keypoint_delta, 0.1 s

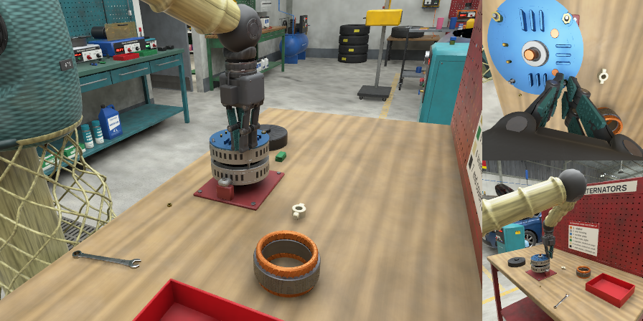R -4 275 687, 1 100 0, 75 -1 -67, 9. Camera 424, -2 42 91, 100 4 0

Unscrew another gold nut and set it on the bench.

R504501497499501489502501513
